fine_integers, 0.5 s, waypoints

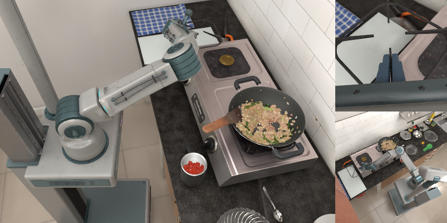R 474 569 182, 42 63 -65, 84 -54 2, 4. Base. Camera 353 -588 1100, 0 61 -79, 100 -1 -1
47402,56946,18206,-22322,-12293,-10431,364,0,0,0

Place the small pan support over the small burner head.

57764,46700,15821,-22366,-12238,-10577,47,-11,0,5
